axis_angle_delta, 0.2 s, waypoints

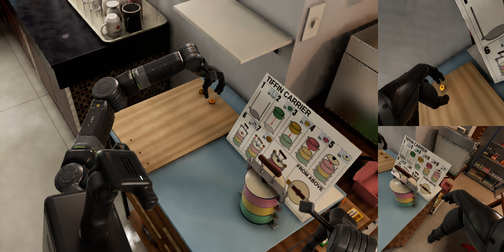R 586 -227 257, -11 27 -96, 92 39 0, 96, tips 15 -12 123, 21 106 124, 4 106 125, -13 107 122, -28 104 102. L 666 459 122, -4 -3 -100, -98 -21 5, 38, tips 15 -20 124, 24 -73 126, 6 -73 126, -10 -40 66, -22 -39 60. Base. Camera 111 -484 1088, 30 62 -73, 90 -43 1

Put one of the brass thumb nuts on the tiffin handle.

right position: -0.1 0.0 -0.2
left position: 2.0 8.7 -4.8; rotation: -0.60 0.66 -0.46 1.1; gripper: 3.8; thumb: 0.0 0.0 0.0; index: 0.0 0.1 0.0; middle: 0.0 0.0 0.0; little: 0.0 0.0 0.0
base: 0.0 0.0 0.0
